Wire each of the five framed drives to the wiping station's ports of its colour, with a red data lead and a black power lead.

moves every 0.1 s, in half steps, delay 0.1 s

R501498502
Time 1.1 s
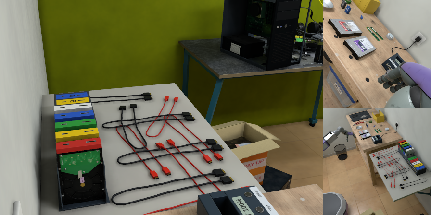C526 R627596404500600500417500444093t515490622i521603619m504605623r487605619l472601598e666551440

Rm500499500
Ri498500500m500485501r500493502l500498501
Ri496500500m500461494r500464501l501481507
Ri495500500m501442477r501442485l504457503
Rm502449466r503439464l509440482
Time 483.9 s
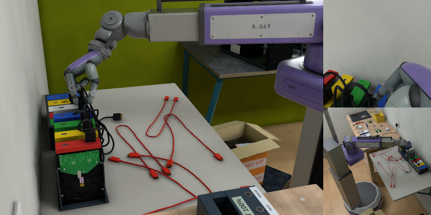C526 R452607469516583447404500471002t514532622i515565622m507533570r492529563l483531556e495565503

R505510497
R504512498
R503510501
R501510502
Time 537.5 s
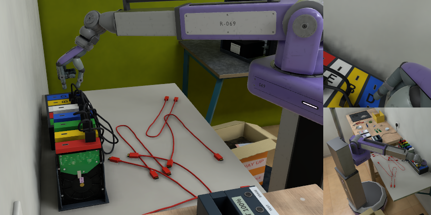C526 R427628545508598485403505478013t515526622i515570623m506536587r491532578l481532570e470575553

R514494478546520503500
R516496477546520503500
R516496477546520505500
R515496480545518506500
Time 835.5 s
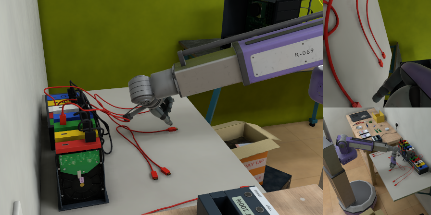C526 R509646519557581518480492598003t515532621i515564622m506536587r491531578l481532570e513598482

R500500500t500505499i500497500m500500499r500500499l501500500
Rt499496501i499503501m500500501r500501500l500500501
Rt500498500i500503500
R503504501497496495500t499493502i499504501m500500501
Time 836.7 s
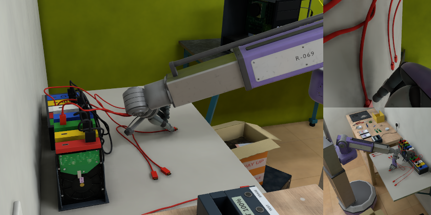C526 R510653519571568519470505595005t515531622i515565623m506536587r491532578l482532571e509606483

R502506499
R502506499
Ri500499500
hold
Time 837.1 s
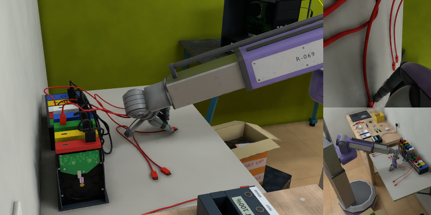C526 R510654519571568519470504595005t515531622i515565623m506536587r491532578l482532571e509607483

hold
Rt500503500i500496499
Rt500504500i501495499
Rt500504500i501496499
Rt500504500i500499500
Rt500504500
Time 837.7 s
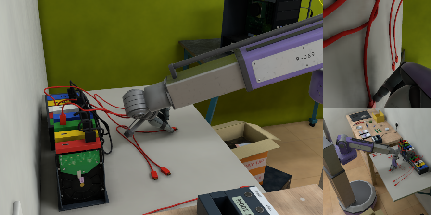C526 R510654519571568520470504595002t515534622i515565622m506536587r491532578l482532571e509607483

hold
Rt500504500i500497499
Rt501499500i501495499
Rt501502499i501496500r500499499
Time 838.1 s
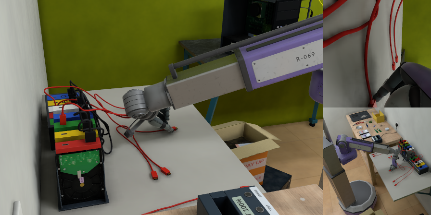C526 R510654519571568520470504595000t514537622i515565623m506536587r491532578l482532571e509607483

Rt501507497i501491499m500499497r500499497l501500498
Rt502514495i502485497m500498496r500499496l502499496
Rt502514494i503484496m500498496r500499496
Rt502513495m500498496r500499496l502499496
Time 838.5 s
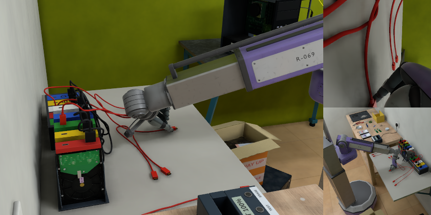C526 R510654519571568520470504595000t515538621i515564622m506536585r491531576l482532568e509607483

Rm500498496r500499496l502499496
R502502499m500498496r500499496l501499496
R502496499m500499496r500499496l501499496
R502486499i502484496m501499496r500499496
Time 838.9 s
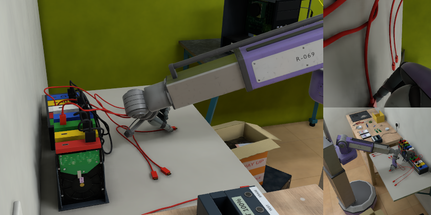C526 R510654519571568520470504595000t515539621i515564622m506534581r492530572l484530563e509607483

R500476500t501512495i502484496m501499496r500499496l501500498
R500464500t501508497i501489497m500499496r500499496l500501498
R500456500t500504499i501493499m500499496r500499496
R502460499m500500496r500500497
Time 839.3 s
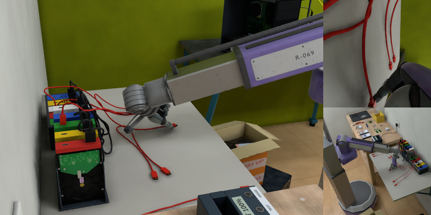C526 R510651519571568519470505595000t515539621i516563622m507533577r492529569l484530560e509603483

Rt501506498i501494499
Rm500500499l500501501
hold
hold
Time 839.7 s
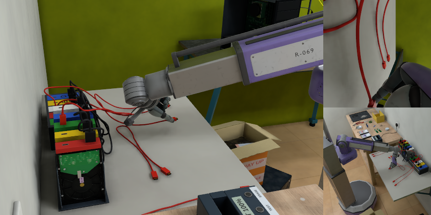C526 R510645519571568519470505595000t515537622i516563622m507533573r492528567l483531558e509599483

R491474482494492505500t501508497m500500501r500501499l501500502
R484450461485484509500i501494499r500501498l501500501
R477426442473472517500i501493499m500500499l501500500
R474416435465466523500t501509497r499500497
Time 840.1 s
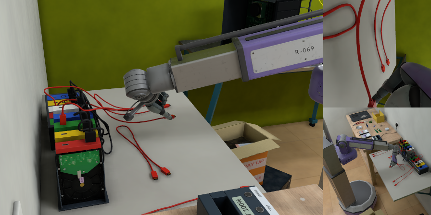C526 R508639514567572519463510592000t515537622i516563622m507532574r492529566l483531559e511593481

R474410430460460528500t502511496i501490498m500500498l501500499
R476412430456456529500t502513495i501488497m500500498
R477416431455454530500t502514494i502487497r500500497
R477420433453454531500t502516493i502485496
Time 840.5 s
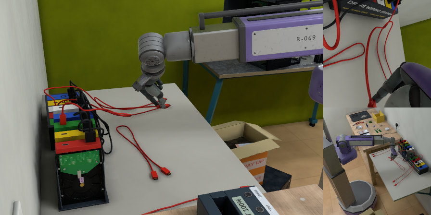C526 R502623501547587513436523574000t515537622i516562622m507532571r492529565l483531557e521571476

R479422432453454531500t503518492i503483495m500500499
R480426434453456531500t502517493
R478430431453454531500
R478434429453454531500
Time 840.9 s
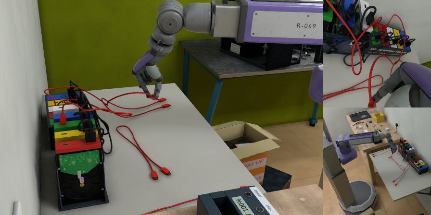C526 R497610488529596499415526546000t515538621i516563622m507533570r492529564l483531557e533555479

R474436426453454531500
R470438426453454531500
R464442420453454531500
R457444414452456529500
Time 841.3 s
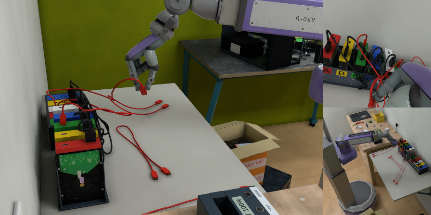C526 R491598473513596476402516510000t515538621i516562622m507533570r492529564l483531557e538548484

R449452409455460528500
R441460408461464525500
R432474408471474518500
R426484409479484512500
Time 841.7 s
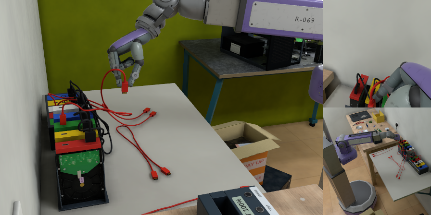C526 R480587452506587451403494478000t515538621i516562622m507533570r492529564l483531557e530548485

R418502415489492505500
R414518421
R410540432
R415556447
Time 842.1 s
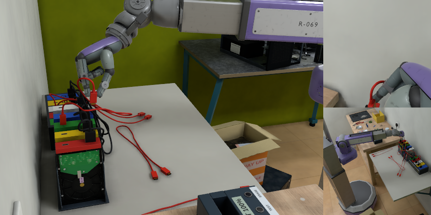C526 R464588436506584446404490473000t515538621i516562622m507533570r492529564l483531557e513551476

R429568462
R451570476
R475564490
R492552497
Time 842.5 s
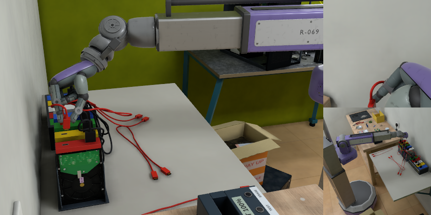C526 R451601429506584446404490473000t515538621i516562622m507532570r492529564l483531557e499561469

R500530500t501511496i501488497l501500500
Rt501507498i500493499
Rl500500501
R501498502m500500501r499500499
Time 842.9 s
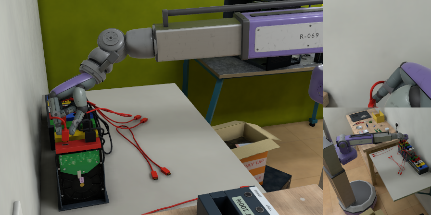C526 R451607429506584446404489473000t515538622i516563622m507532570r492529564l483531556e498567468

Rt501509497i501492498
hold
hold
R501502502501496506500
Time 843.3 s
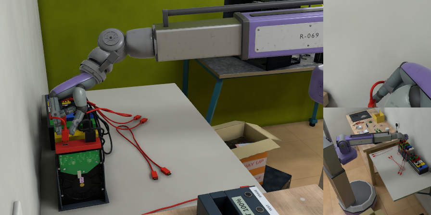C526 R451607429506584446404489473000t515538622i516563622m507532571r492529564l483531557e498567468

R499508503503494512500
R499510503
R500508500502498504500
R502506499
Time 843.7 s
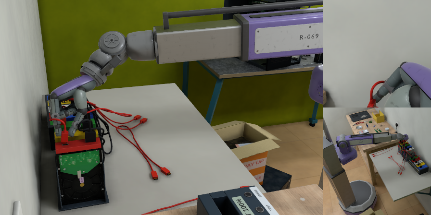C526 R450608429503585447406485471000t515538622i516563622m507533571r492529564l483531557e499569468

R501506502
R500506504508500503500
R499504507516502506500
R500502504520504506500t501510497i502489498
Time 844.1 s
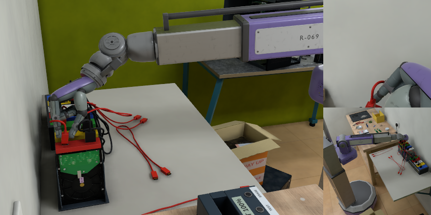C526 R450609430502586449406485470000t515538622i516563622m507533571r492529564l483531557e499570468

R502502499520504506500t501512495i502487497m500500499
Rt501514495i502485497
R503502496t501516494i502484496
R501502497503500501500t502517493i503482495l501500500
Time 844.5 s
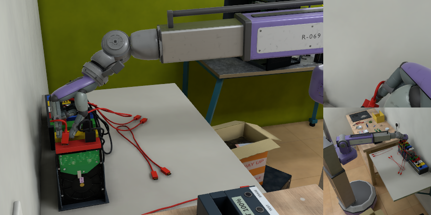C526 R450609430498591460406485471000t516538622i516563622m507533570r492529564l483531557e501567464

Rt502520492i503482495
R500502500i503482494
hold
hold
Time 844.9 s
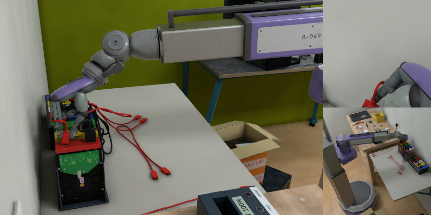C526 R450609430497592461406485471000t516537622i517561622m507532570r492529564l483531556e501567464

hold
R500502500502500495500t502520491i502480494
R497502499502500490500t502521491
R495502498503500488500
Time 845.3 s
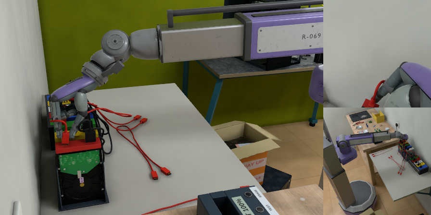C526 R450609430499592461405487471000t516538622i516562622m507532570r492529564l483531556e501567464

R495502498503500488500
Ri503480494
hold
R500504500502498499500
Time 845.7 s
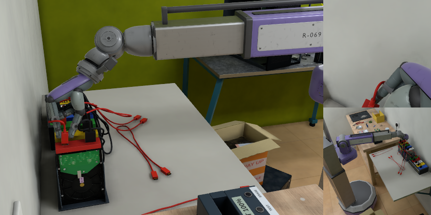C526 R449609430505592462405493471000t515537622i516561622m507532570r492529564l483531556e497565463

hold
hold
Rt503526487i505476491l501500501
R500506500t505537478i507464483m500500501l501500502
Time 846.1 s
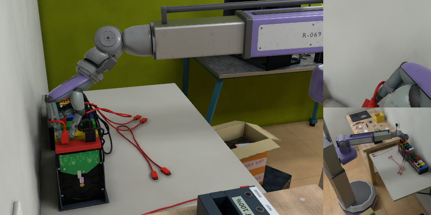C526 R449609430505593463405493470000t516537622i516561622m507532570r492529564l483531556e497565463

Rt506540475i508461480l501500501
Ri508460479m499500500
R500506500t506540475m500500499
R500508500
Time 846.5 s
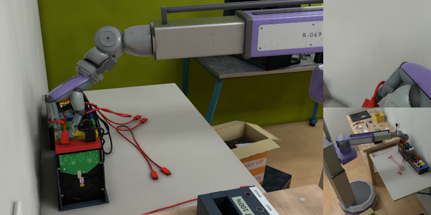C526 R449609430505593463405493470000t516538622i516561622m507532571r492529564l483531557e497565463

hold
hold
R502510499
R502512499
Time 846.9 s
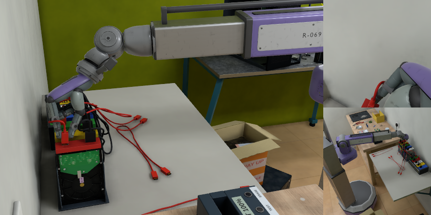C526 R449609430505593463405493470000t516538622i516561622m507532570r492529564l483531557e497565463

R499514498
R496514497
R496516497
R496518497
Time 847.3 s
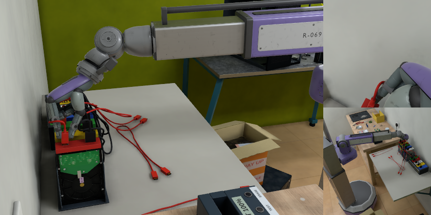C526 R449610430505593462405493470000t516538622i517561622m507532570r492529564l483531557e497565463

R501518497
R504520498
hold
R501520497
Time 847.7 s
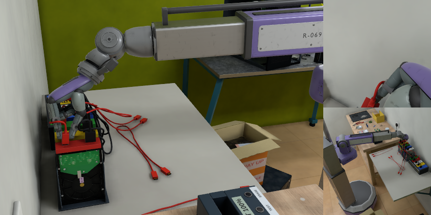C526 R450610430505593462405493470000t516538622i517561622m507532570r492529564l483531557e497566463

R499516498
R499516498
R498516496
hold
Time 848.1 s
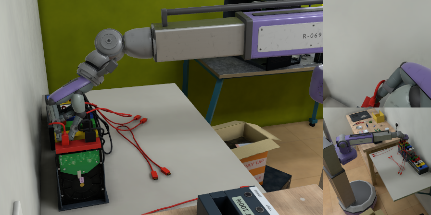C526 R450611430505593462405493470000t517539622i516562622m507532570r492529564l483531557e497566463

hold
R499510498
R500506500
R500502500
R500498500
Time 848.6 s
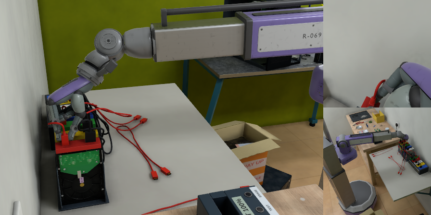C526 R450611430505593463405493470000t517539622i516562622m507532570r492529564l483531557e497566463

R502496499
R502496499
Rt504536478i507461481
R501496502t505537477i508460480
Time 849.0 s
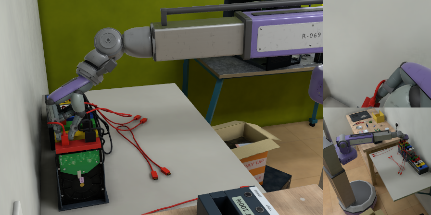C526 R450611430506593463405494470000t516539622i516562622m507532570r492529564l483531557e497565463

Rt505539475i508459478
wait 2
R501498502t505535479i508462482m500500501r500501500l500500502
R500500500t502519490i504477492m500500503r500501505
Rt500498498i501497499m499502509r500501506l500500507
Rt499491500i499504500m499502510r499502512l500501509
Rt498490500i497505500m500503509l500501509
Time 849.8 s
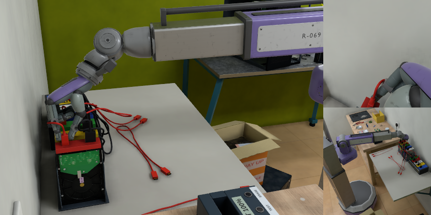C526 R449611430505593463405494470000t516536621i518563622m507533576r492529569l483530561e497566463

Rt498491501i497504501m500503508l500502507
R501494502t499496501m500501506l499503509
R499486503t500500501i499502500m500501505
R500474504m500501503l499502506
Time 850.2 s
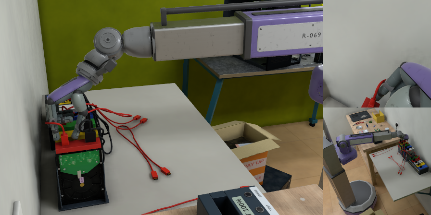C526 R449610430505593463405493470009t515528622i515567623m506536584r491531578l482532569e497565463

R500462509t500501500i499500500
R500446513l501501502
R497436517i499499500
R500452513l502500499
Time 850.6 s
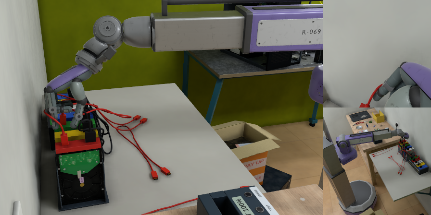C526 R449602432505593463405494470008t515529622i515567623m506536587r491532579l481533574e497560464

R501478506l502499498
Ri500499500l501499498
Rl501500498
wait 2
R504476503
